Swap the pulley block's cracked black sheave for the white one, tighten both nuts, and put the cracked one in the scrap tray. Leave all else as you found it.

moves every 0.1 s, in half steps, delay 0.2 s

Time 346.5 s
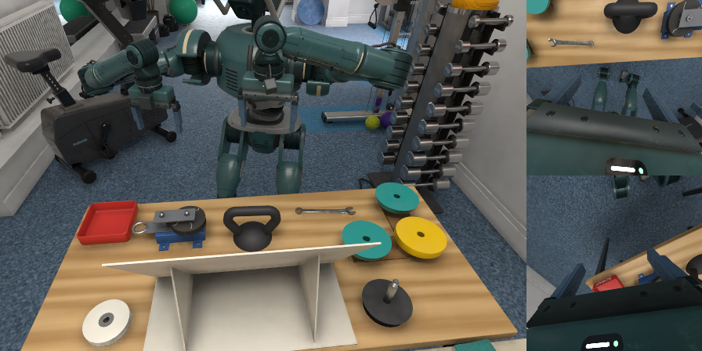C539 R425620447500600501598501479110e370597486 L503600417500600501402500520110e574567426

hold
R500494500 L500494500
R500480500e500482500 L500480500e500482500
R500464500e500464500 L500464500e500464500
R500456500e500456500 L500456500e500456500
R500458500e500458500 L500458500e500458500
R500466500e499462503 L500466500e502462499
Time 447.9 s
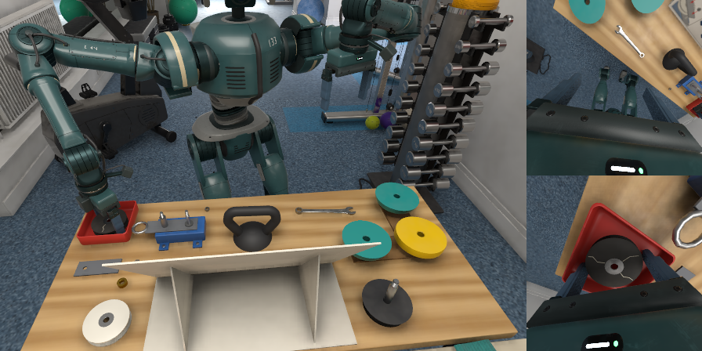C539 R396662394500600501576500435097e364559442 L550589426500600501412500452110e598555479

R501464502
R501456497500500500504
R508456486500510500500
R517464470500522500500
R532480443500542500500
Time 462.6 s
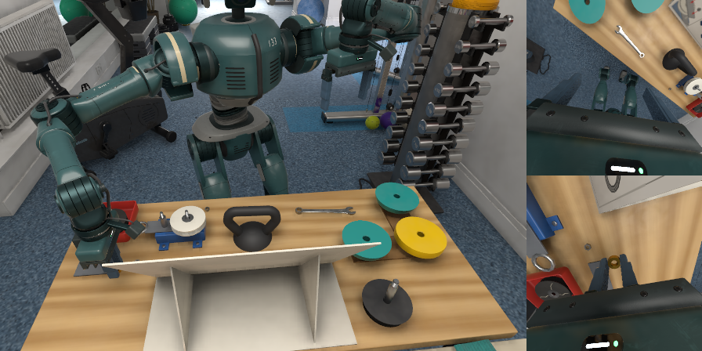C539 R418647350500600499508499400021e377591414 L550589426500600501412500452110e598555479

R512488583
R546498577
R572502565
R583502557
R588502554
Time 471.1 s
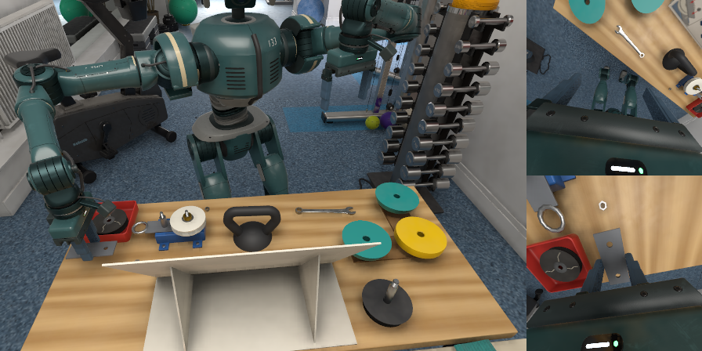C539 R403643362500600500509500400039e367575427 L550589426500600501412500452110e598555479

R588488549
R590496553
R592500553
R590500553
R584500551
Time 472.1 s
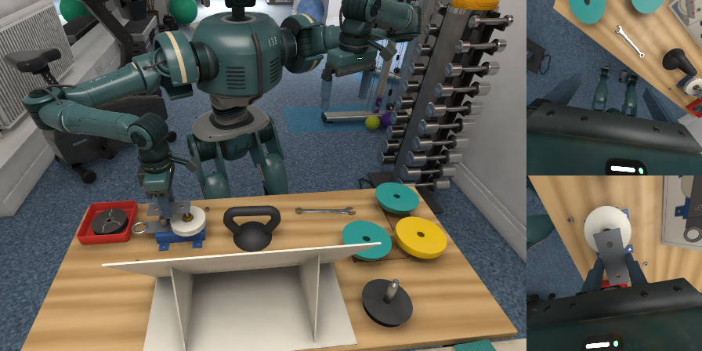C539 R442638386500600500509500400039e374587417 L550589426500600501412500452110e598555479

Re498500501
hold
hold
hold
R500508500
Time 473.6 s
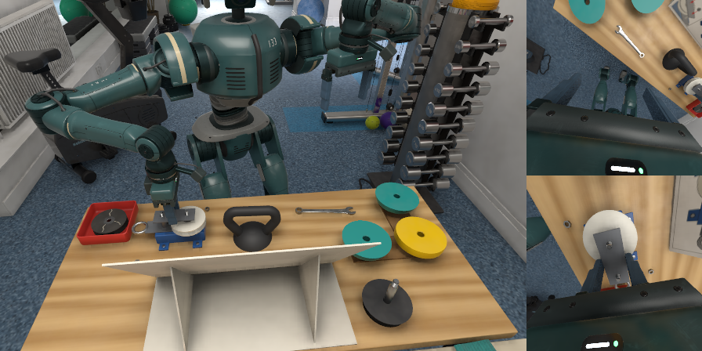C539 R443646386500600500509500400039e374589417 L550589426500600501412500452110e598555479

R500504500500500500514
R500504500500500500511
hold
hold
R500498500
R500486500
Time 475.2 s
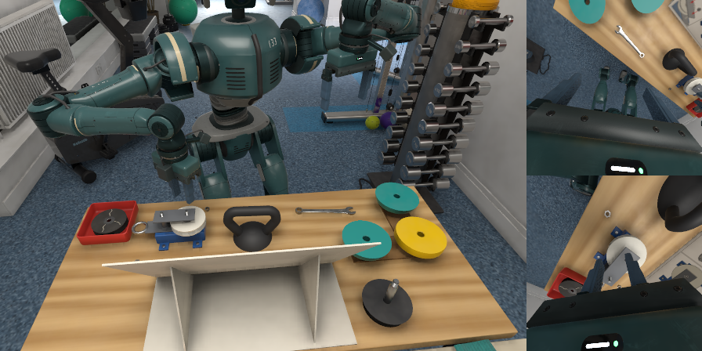C539 R449638395500600499588500452038e376590414 L550589426500600501412500452110e598555479

R524500535500390500496
R524502535500390500500
R523506533500394500500
R521524529500406500500
R518546524500422500500
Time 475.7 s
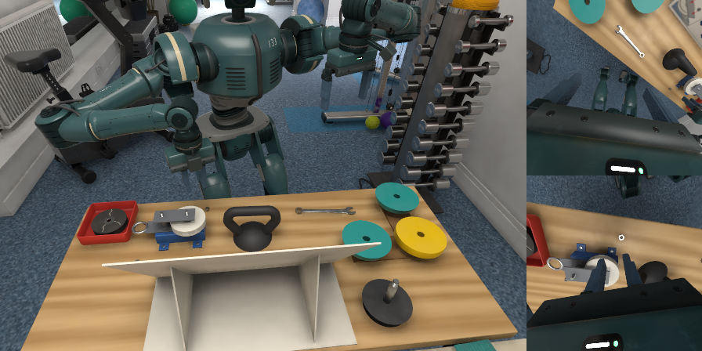C539 R456638405500600500580500560030e382595409 L550589426500600501412500452110e598555479

R511568515500454500500
R502578503500484500503
R497562499
R500538500
R500518500498502501495
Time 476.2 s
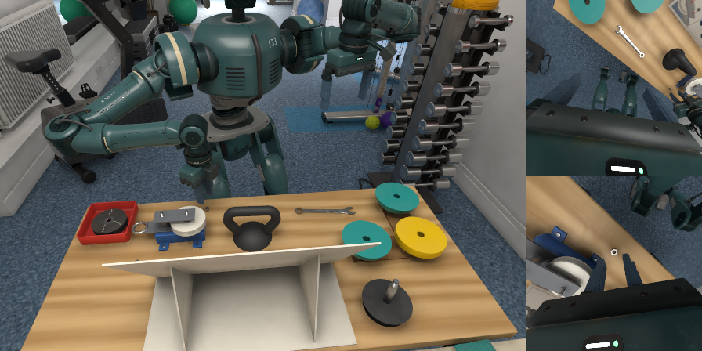C539 R459655408500600501552500585033e384602410 L550589426500600501412500452110e598555479

hold
R500500500
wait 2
R500506500499500498497
R502514499501500497493
R502520499
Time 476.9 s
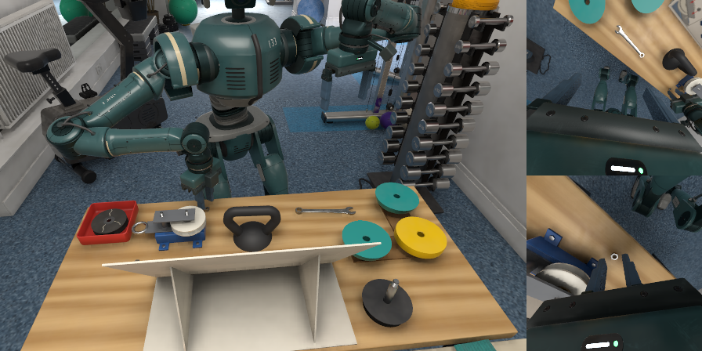C539 R459657408499600500553501585028e384603410 L550589426500600501412500452110e598555479

R502524499500500500500
R500520500
R500514500
R500508500
hold
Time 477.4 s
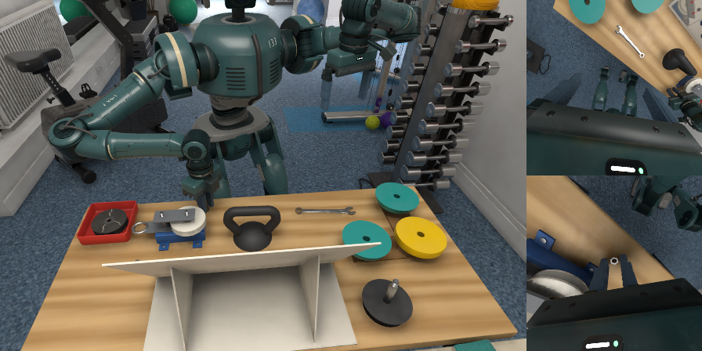C539 R459662408500600500553500585021e384604411 L550589426500600501412500452110e598555479

hold
R500500500500500500479
hold
hold
hold
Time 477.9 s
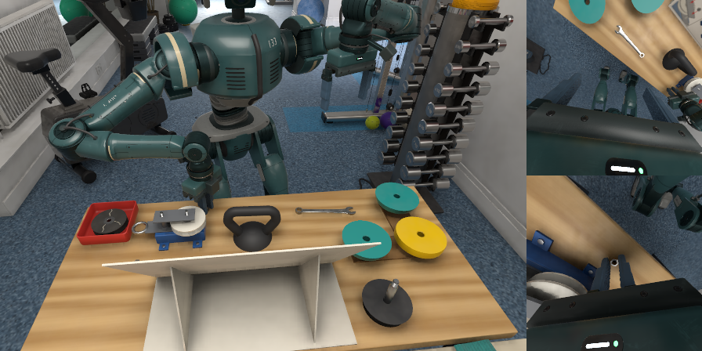C539 R459663408500600500553500585013e384604411 L550589426500600501412500452110e598555479

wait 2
R500488500
R500474500
R500450500
R499430498
R498414492
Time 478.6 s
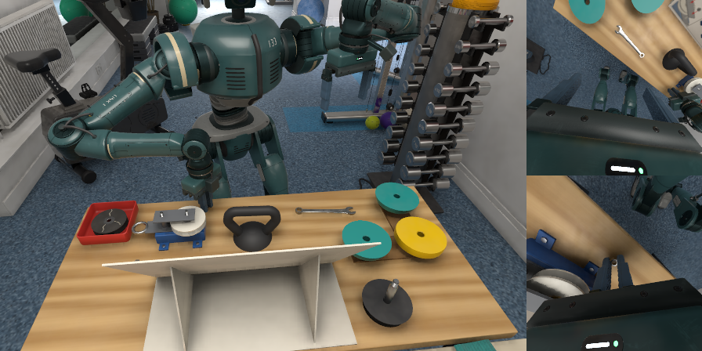C539 R459659408500600500553500585012e384602410 L550589426500600501412500452110e598555479

R493410483
R482428457500496500500
R475452431
R470476423501496502500
R473494428500494500500
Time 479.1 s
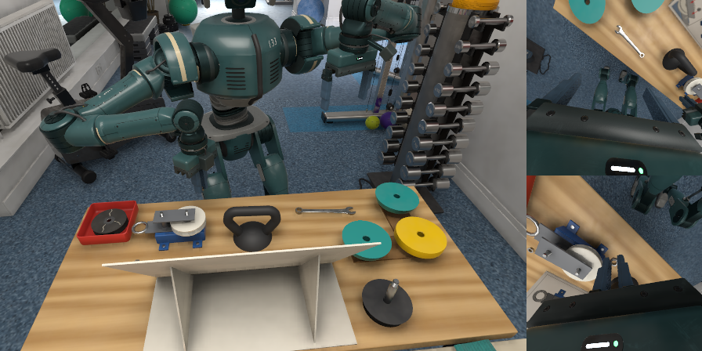C539 R456638401501600500551500586012e382595409 L550589426500600501412500452110e598555479

R478500446
R486500467
R494500485498500501500
hold
hold
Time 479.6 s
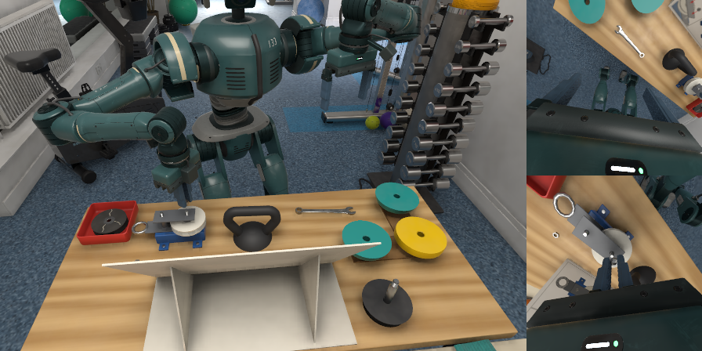C539 R451636387501600500549499587012e380593411 L550589426500600501412500452110e598555479

hold
hold
R500510500
R501520502
R501524502
R500520500
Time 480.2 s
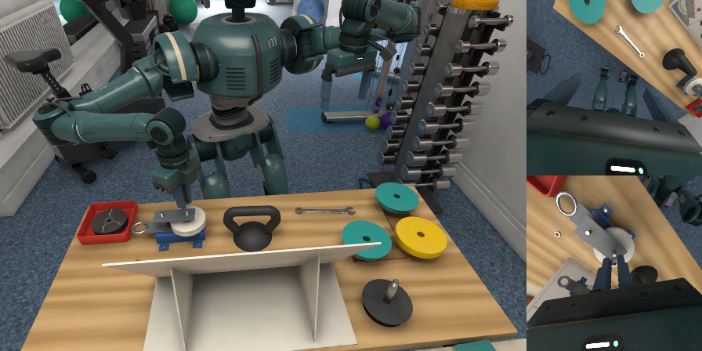C539 R451638387500600500549500587012e380593411 L550589426500600501412500452110e598555479

R500516500
R500514500
R500514500
R500512500
R500508500
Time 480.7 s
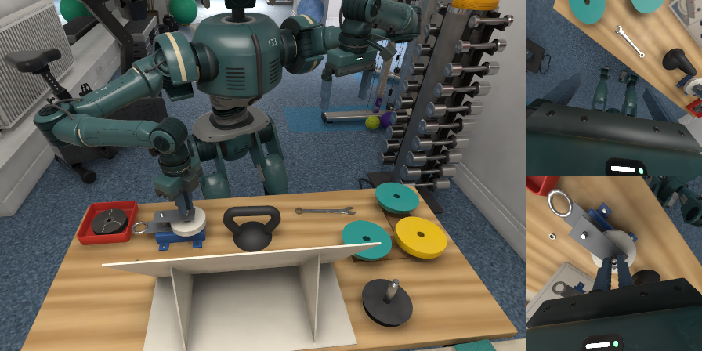C539 R451643387500600500549500587012e380594411 L550589426500600501412500452110e598555479

hold
hold
R500502500500546500500
R500502500502592499500
R500502500502608499500
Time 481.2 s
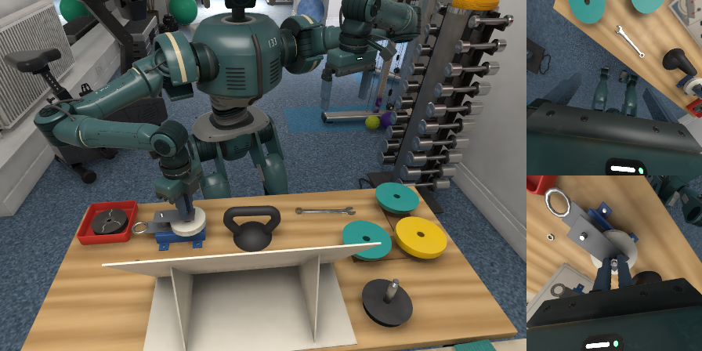C539 R451644387500600500553500585012e380594411 L550589426500600501412500452110e598555479

R500502500502610499500e500496500
R500502500502612499500
R500502500502612499500
R500502500502610499500
R500502500502608499500
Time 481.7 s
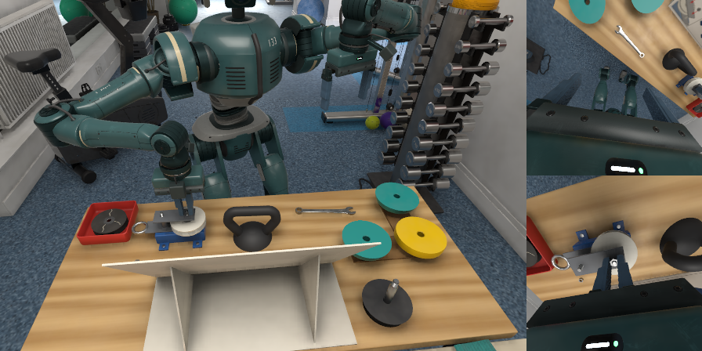C539 R451644387500600500599500488012e380594411 L550589426500600501412500452110e598555479

R500502500502608499500
R500502500500608500500
R500502500500610500500
R500502500502610499500
R500502500502610499500
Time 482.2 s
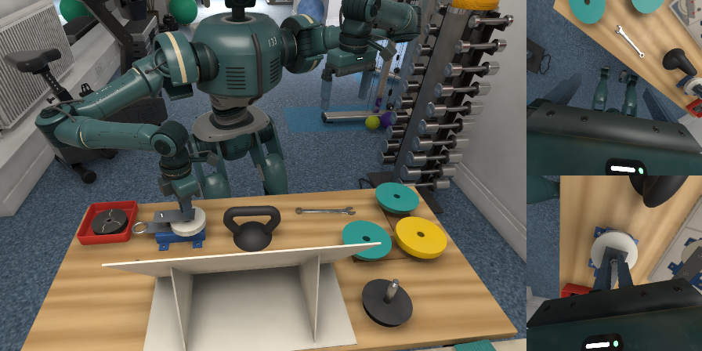C539 R451644387500600500540500409012e380595412 L550589426500600501412500452110e598555479

R500502500500610500500
R500502500500610500500
R500502500502610499500
R500502500502610499500
R500502500500608500500
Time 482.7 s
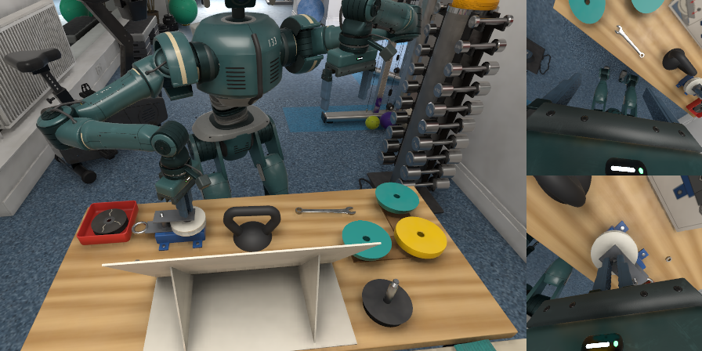C539 R451644387500600500449500414012e380596412 L550589426500600501412500452110e598555479

R500502500500608500500
R500502500502610499500e500498500
R500502500502610499500
R500502500500610500500
R500502500500610500500
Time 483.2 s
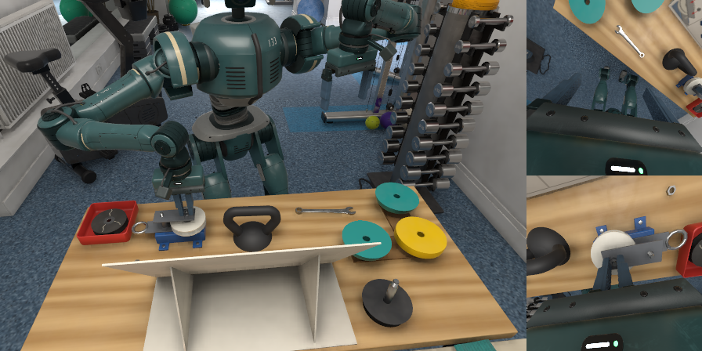C539 R451644387500600500401500510012e380597412 L550589426500600501412500452110e598555479

R500502500502608499500
R500502500502590499500
R500502500502566499514
R500502500500536500508
hold
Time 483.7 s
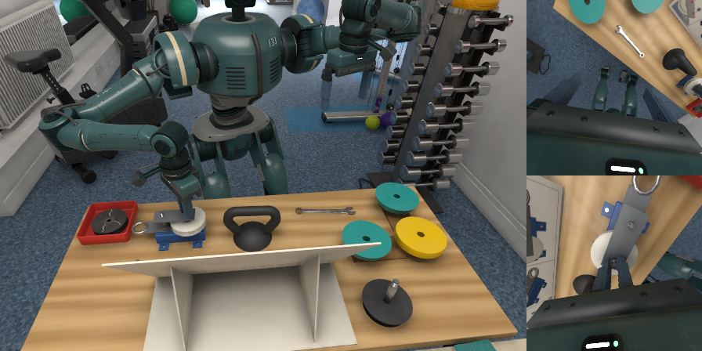C539 R451644387500600500445500583015e381598412 L550589426500600501412500452110e598555479

hold
R501500502500492500500
R500500500500454500500
R500500500500412500500
R500498500498394501500
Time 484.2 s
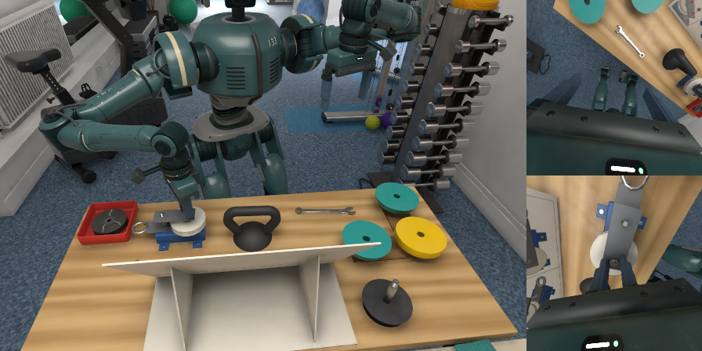C539 R451644387500600500437500578020e381598412 L550589426500600501412500452110e598555479

R500498500498392501500
R500500500500390500500
R500500500500390500500
R500500500498390501500
R500500500498390501500
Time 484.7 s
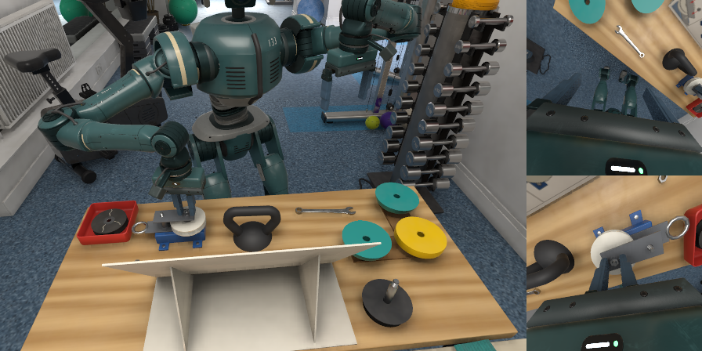C539 R451644387500600500401500486020e381597412 L550589426500600501412500452110e598555479

R500500500500390500500
R500500500500392500500
R500500500498390501500
R500500500498390501500
R500500500500390500500
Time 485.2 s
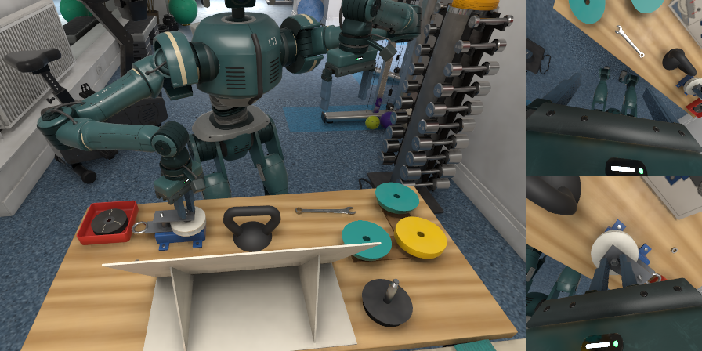C539 R451644387500600500462500407020e380596412 L550589426500600501412500452110e598555479

R500500500500390500500
R500500500500390500500
R500498500498390501500
R499498498498390501500
R500500500500390500500
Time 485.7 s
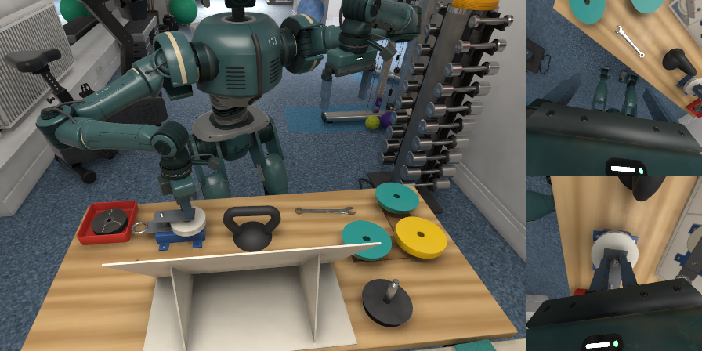C539 R451644387500600500561500421020e380596412 L550589426500600501412500452110e598555479

R500502500500390500500
R500500500498390501500
R500500500498390501500
R500500500500392500500e499490498
R500500500500390500500
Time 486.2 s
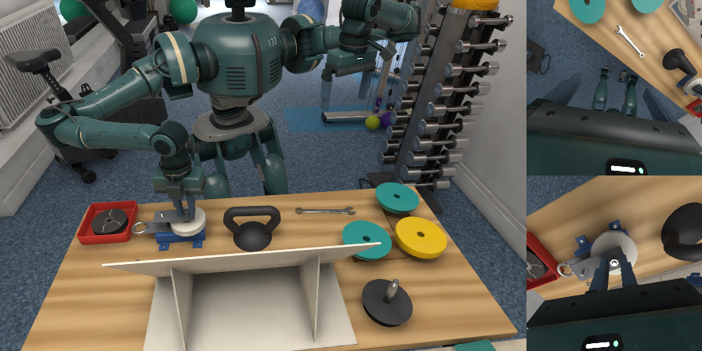C539 R451644387500600500599500513020e380595412 L550589426500600501412500452110e598555479

R500498500498394501500
R498500501498410501500
R500500500498434501500
R500500500500464500500
hold
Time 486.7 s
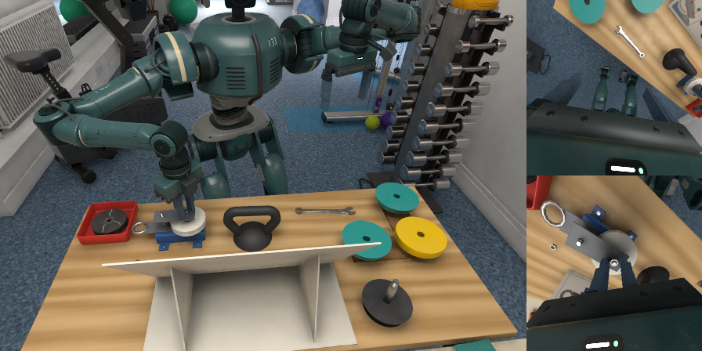C539 R451644387500600500553500585020e380594412 L550589426500600501412500452110e598555479

hold
hold
R500500500500500500480
hold
hold
hold
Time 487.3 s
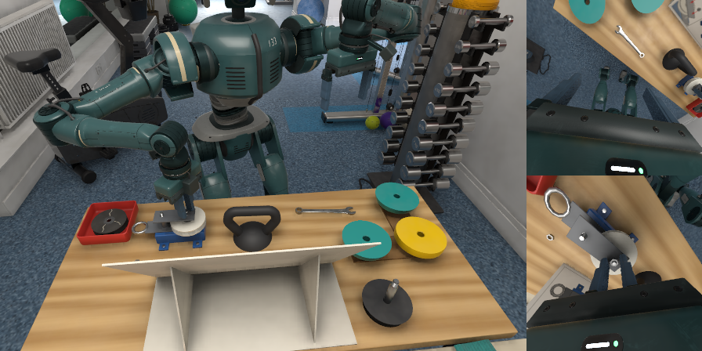C539 R451644387500600500549500587014e380594412 L550589426500600501412500452110e598555479

R500500500500524500500
R500500500500570500500
R500500500502600499500
R500500500502608499500
R500500500502610499500
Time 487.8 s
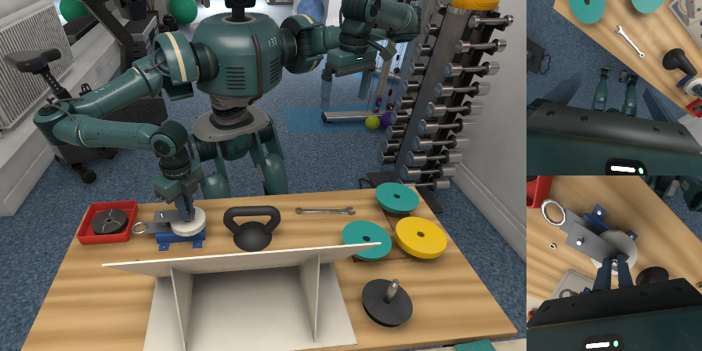C539 R451644387500600500568500573012e380594412 L550589426500600501412500452110e598555479

R500500500502610499500
R500500500502608499500
R500500500502610499500
R500500500502612499500
R500500500502610499500
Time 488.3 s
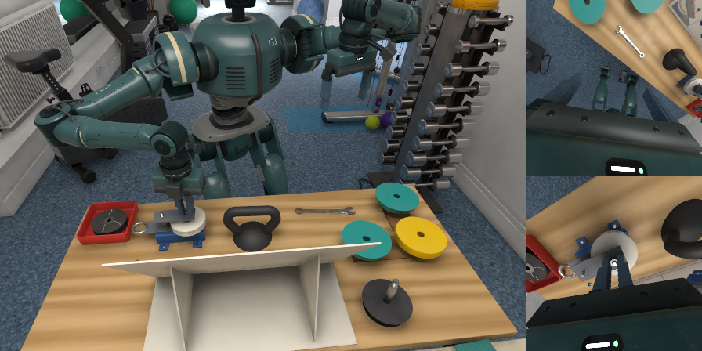C539 R451644387500600500595500468012e380595412 L550589426500600501412500452110e598555479

R500500500502610499500
R500500500502610499500
R500500500500610500500
R498500501500608500500
R498500501502610499500e498496501
